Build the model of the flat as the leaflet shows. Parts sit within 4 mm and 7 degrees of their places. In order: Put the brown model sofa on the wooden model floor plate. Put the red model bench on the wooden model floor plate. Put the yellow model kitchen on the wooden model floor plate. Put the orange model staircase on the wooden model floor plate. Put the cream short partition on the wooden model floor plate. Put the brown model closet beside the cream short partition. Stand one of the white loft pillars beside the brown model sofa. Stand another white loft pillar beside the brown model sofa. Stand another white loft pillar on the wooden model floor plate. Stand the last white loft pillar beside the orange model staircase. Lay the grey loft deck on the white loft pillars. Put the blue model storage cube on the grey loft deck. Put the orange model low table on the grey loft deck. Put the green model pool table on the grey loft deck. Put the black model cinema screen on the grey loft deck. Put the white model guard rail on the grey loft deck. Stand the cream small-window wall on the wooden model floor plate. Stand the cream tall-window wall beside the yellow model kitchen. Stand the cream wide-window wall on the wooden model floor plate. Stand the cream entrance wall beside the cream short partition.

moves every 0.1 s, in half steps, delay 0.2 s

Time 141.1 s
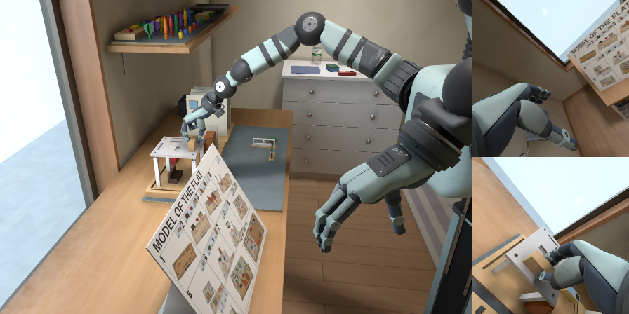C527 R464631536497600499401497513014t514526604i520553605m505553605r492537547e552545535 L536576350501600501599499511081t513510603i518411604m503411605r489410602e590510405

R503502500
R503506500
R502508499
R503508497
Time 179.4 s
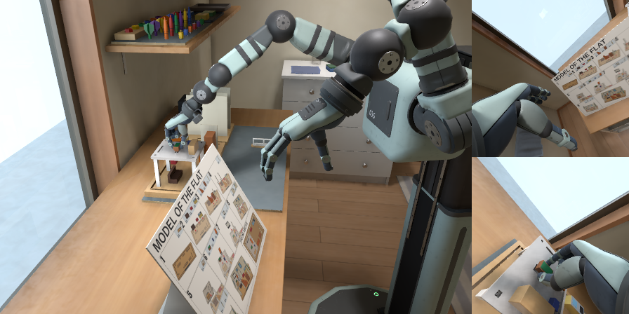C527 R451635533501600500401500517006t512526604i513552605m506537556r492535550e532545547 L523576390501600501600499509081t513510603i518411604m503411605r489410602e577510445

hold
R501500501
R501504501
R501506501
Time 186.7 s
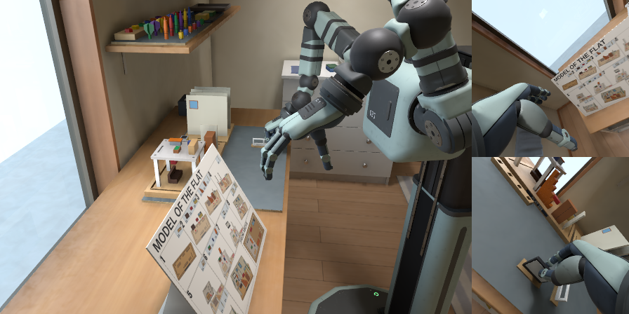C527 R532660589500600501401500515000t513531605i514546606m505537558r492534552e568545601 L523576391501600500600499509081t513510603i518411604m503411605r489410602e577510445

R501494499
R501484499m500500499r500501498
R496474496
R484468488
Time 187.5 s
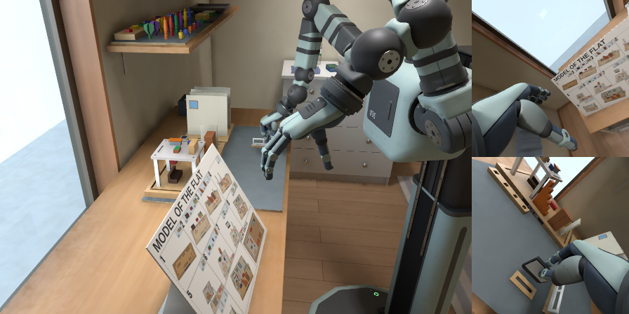C527 R524651585500600501401500514000t513532605i514546606m505537555r492535549e563535591 L523576391501600500600499509081t513510603i518411604m503411605r489410602e577510445

R423446456500498500500
R423448456500498500500
R422450457500498500500
R420452456500498500500
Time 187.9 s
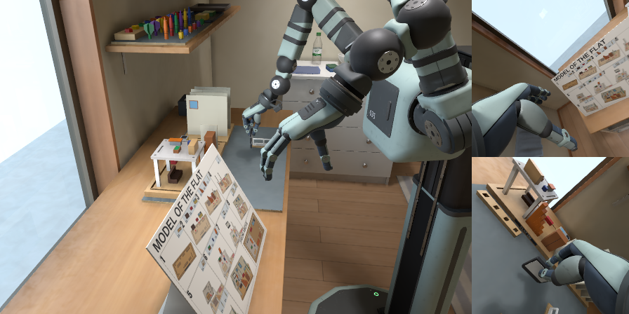C527 R507640575501600501401501512000t513532605i514546606m505537555r492535549e557526576 L523576391501600500600499509081t513510603i518411604m503411605r489410602e577510445

R419454454
R420456456500498500500
R418456456
R419460457
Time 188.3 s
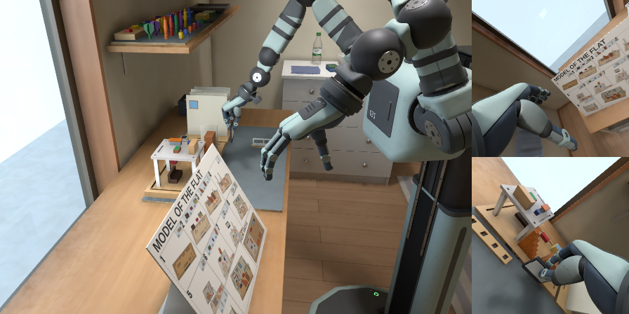C527 R489630565501600501401501511000t513532605i514546606m505537555r492535549e553523563 L523576391501600500600499509081t513510603i518411604m503411605r489410602e577510445

R420462456
R418464456
R415470455
R415476455499500501500
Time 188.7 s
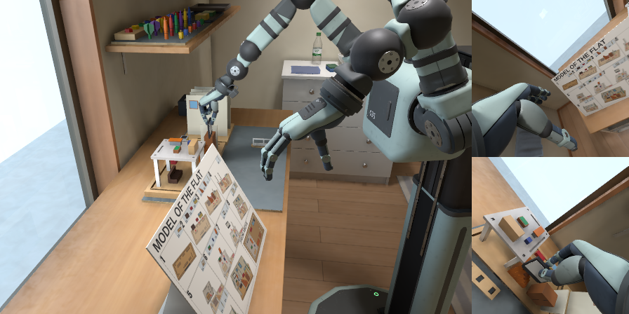C527 R471623556501600500401501510000t513532605i514546606m505537555r492535549e547525554 L523576391501600501600499509081t513510603i518411604m503411605r489410602e577510445

R413484454
R412492455501502501500
R415502458501504501500
R422514460499504501500
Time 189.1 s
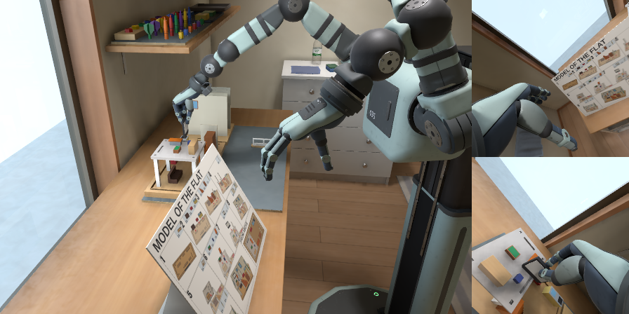C527 R452620546502600500401502511000t513532605i514546606m505537555r492535549e538534546 L523576391501600501600499509081t513510603i518411604m503411605r489410602e577510445

R439522471499504501500
R459526481
R479520489500502503500
hold
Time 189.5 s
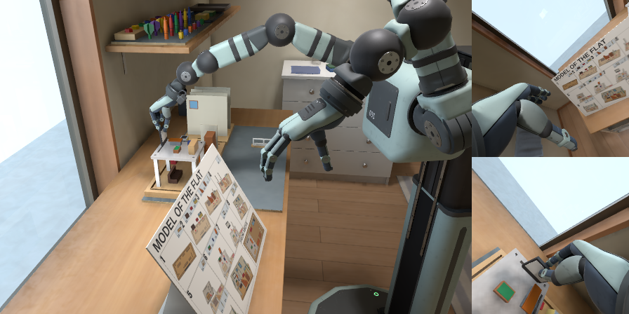C527 R437625539502600499401502514000t513532605i514546606m505537555r492535549e530550540 L523576390501600501600499509081t513510603i518411604m503411605r489410602e577510445

R503500500
hold
hold
R501498501
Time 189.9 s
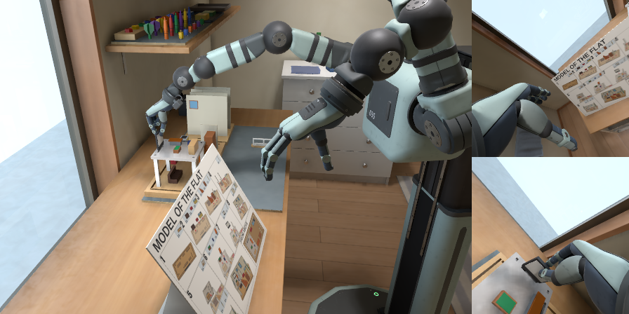C527 R437626538501600499401501514000t513532605i514546606m505537555r492535549e529552540 L523576390501600501600499509081t513510603i518411604m503411605r489410602e577510445

hold
R504500502503502503500
R504502502503504506500
hold
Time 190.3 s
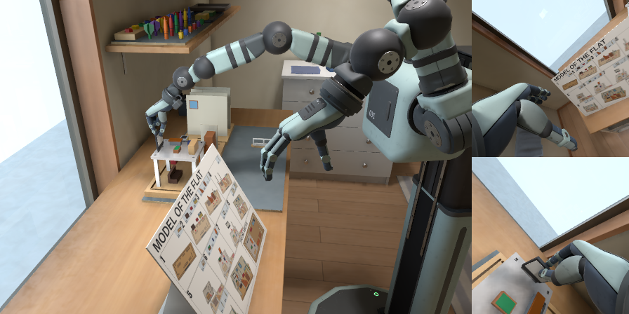C527 R436626538500600500401500515000t513532605i514546606m505537555r492535549e529552539 L523576390501600501600499509081t513510603i518411604m503411605r489410602e577510445

R503498500501502501500
hold
hold
hold
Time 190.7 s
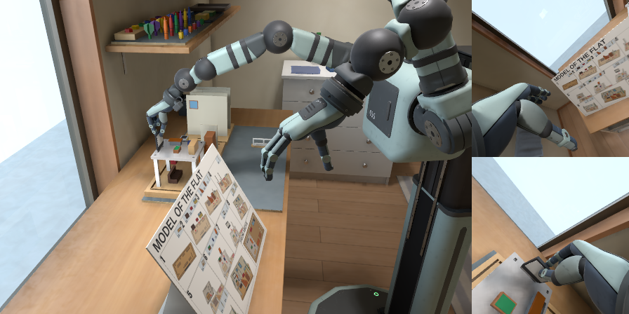C527 R436626538498600501401498517000t513532605i514546606m505537555r492535549e530551539 L523576390501600501600499509081t513510603i518411604m503411605r489410602e577510445

hold
R506500500
hold
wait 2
R501500501
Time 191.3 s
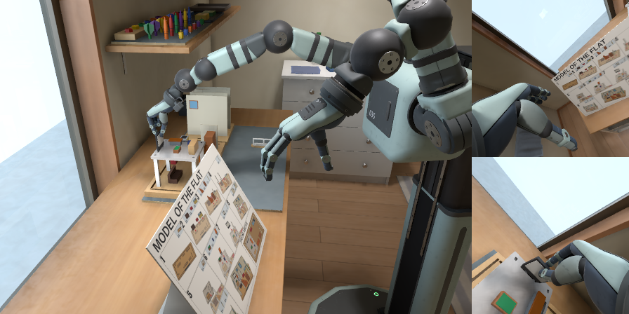C527 R437627538498600501401498517000t513532605i514546606m505537555r492535549e530551539 L523576390501600501600499509081t513510603i518411604m503411605r489410602e577510445

hold
R503504500
R503506500
R503508500
R503508500
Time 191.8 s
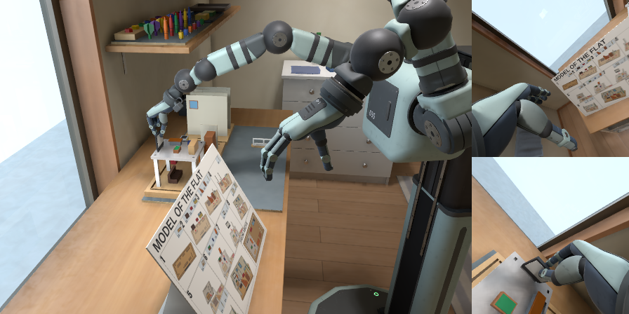C527 R436628539499600501401498517000t513532605i514546606m505537555r492535549e529552539 L523576390501600501600499509081t513510603i518411604m503411605r489410602e577510445

hold
hold
Rt501506498i501495498
Rt500502499i500498499
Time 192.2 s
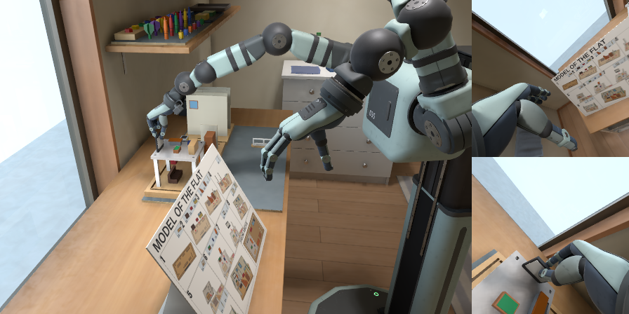C527 R436629538498600501401498517000t513532605i514546606m505537555r492535549e529553539 L523576390501600501600499509081t513510603i518411604m503411605r489410602e577510445

Rt500499500i500501500
hold
Rt500499500i500501500
Rt500499500i500501500
Rt500497500i499503500
Rt500495500i499506500m500500502r500499502
Rt500497500i499505500r500499504
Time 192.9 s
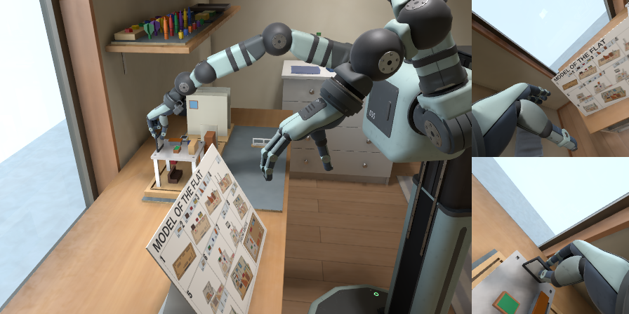C527 R436629538498600501401498517001t513529605i513548606m505537555r492535549e529553539 L523576390501600501600499509081t513510603i518411604m503411605r489410602e577510445

Ri500503500r500499505
Rm500500502r500500504
Rr500500503
Rm500500502
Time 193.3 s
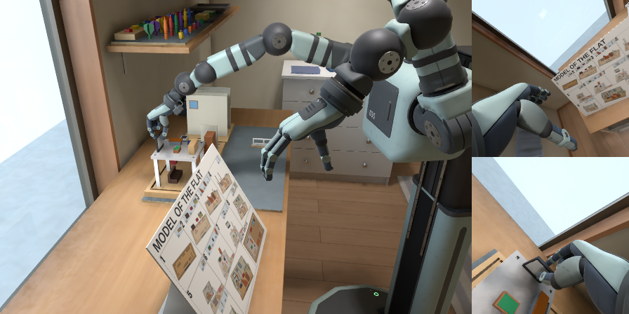C527 R436629538498600501401498517006t512526605i513553606m505537557r492534554e529553539 L523576390501600501600499509081t513510603i518411604m503411605r489410602e577510445

R503492500m500500502
R503486500
R503478500m500500502
R504474502t500499500m500500502
R516478509501494501500t500498500i499502500
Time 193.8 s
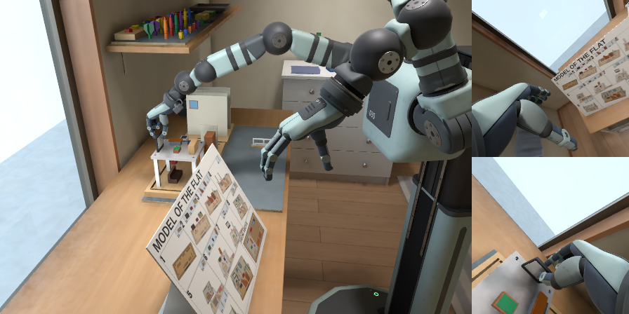C527 R436627538499600501401498517006t513526605i513553606m505537560r492534555e530551539 L523576390501600501600499509081t513510603i518411604m503411605r489410602e577510445

R533486522504484502500m500500501
R554492540507474502500
R575500554507466502500
R587506559507460502500
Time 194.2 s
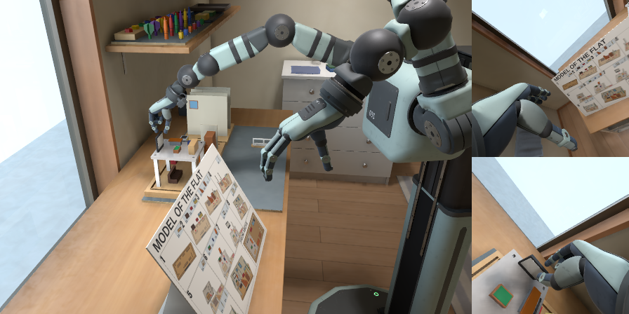C527 R441624542497600503400497509009t512524605i512554606m505537562r492534555e533542543 L523576390501600501600499509081t513510603i518411604m503411605r489410602e577510445

R590508559508458503500
R589512557507458505500
R587514559507458505500
R587516562507458505500
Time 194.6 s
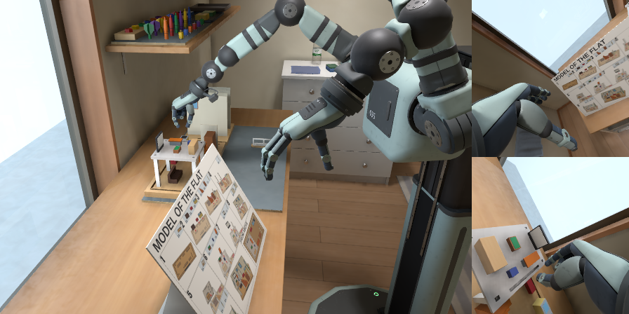C527 R459625555493599508402495479009t512524605i512555606m505537562r492534555e542532556 L523576391501600501600499509081t513510603i518411604m503411605r489410602e577510445

R587518562507458505500
R587522562507460507500
R586526563507460507500
R583530563505460506500
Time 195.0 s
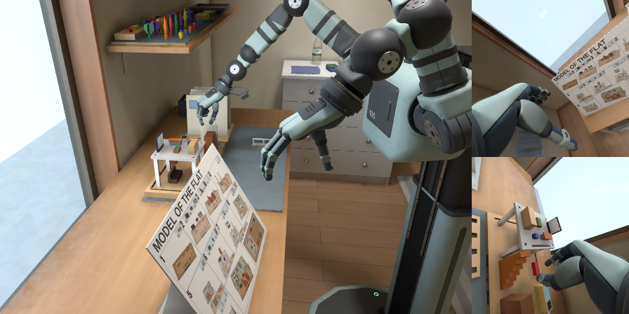C527 R477628568486599509414492449009t512524605i512555606m505537562r492534555e550530571 L523576391501600501600499509081t513510603i518411604m503411605r489410602e577510445

R580536563504460507500
R576542564504460507500
R573546564504462507500
R573546564502462509500
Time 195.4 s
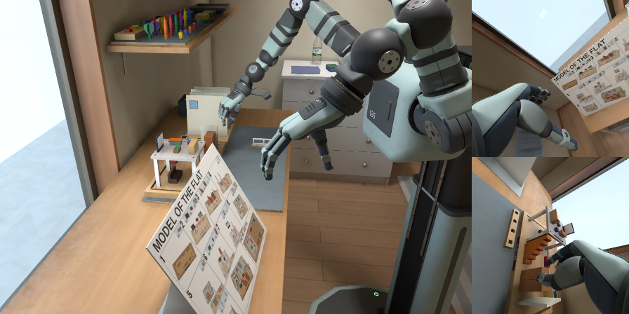C527 R494636582477597507433490426009t512524605i512555606m505537562r492534555e555537585 L523576391501600501600499509081t513510603i518411604m503411605r489410602e577510445

R574546562502464509500
R576548564502464509500
R572546562502464509500
R570546561501466507500
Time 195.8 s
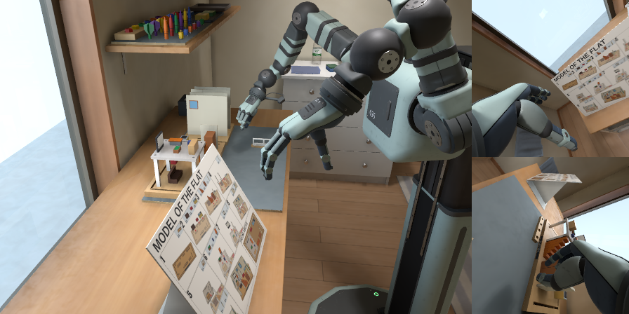C527 R510646596470595501457488411009t512524605i512555606m505537562r492534555e560550598 L523576391501600501600499509081t513510603i518411604m503411605r489410602e577510445

R561544553500470506500
R546540539500478506500
R530532524501486504500
R516518509
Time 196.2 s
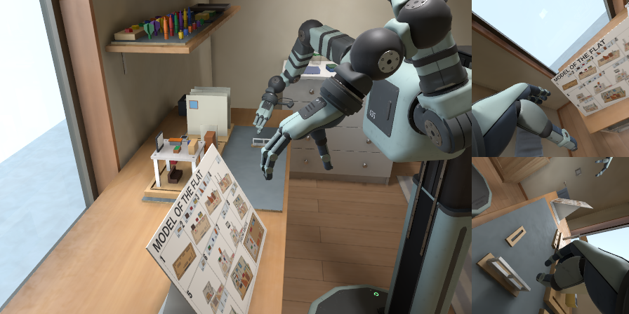C527 R523656609466594494480486403009t512524605i512555606m505537562r492534555e568566608 L523576391501600500600499509081t513510603i518411604m503411605r489410602e577510444

R507504502500498500500
hold
hold
hold
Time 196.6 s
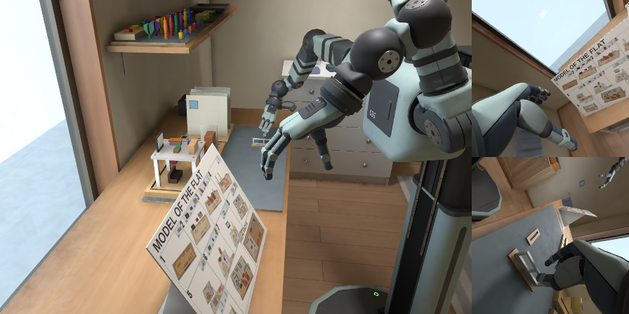C527 R526659611464593492485486402009t512524605i512555606m505537562r492534555e571569609 L523576391501600501600499509081t513510603i518411604m503411605r489410602e577510444

hold
hold
R500496494
hold
hold
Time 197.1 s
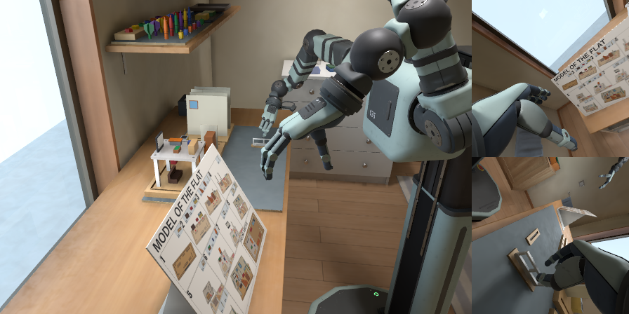C527 R526660611465593492485486402009t512524605i512555606m505537562r492534555e570569609 L523576391501600500600499509081t513510603i518411604m503411605r489410602e577510445

hold
R503498500
hold
hold
hold
